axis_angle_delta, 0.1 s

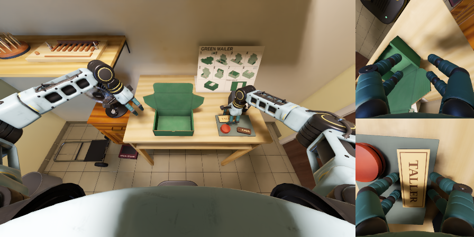R 527 -326 883, -1 0 -100, 100 6 -1, 53, tips 19 -35 131, 19 34 131, -19 33 131, -19 -36 131. L 483 213 1047, 2 -24 -97, 71 68 -16, 44, tips 19 30 131, 19 -30 131, -19 -30 131, -19 31 131. Base. Head 0 58. Camera 123 0 1524, 53 0 -85, 0 -100 0

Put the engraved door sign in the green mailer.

right position: 0.0 0.0 -0.1; rotation: 0.11 -0.97 -0.23 0.3; gripper: 3.4; thumb: 0.0 0.5 0.0; index: 0.0 -0.5 0.0; middle: 0.0 -0.5 0.0; ring: 0.0 0.5 0.0
left position: 0.0 0.0 0.0; gripper: 4.5; thumb: 0.0 0.0 0.0; index: 0.0 0.0 0.0; middle: 0.0 0.0 0.0; ring: 0.0 0.0 0.0
base: 0.0 0.0 0.0
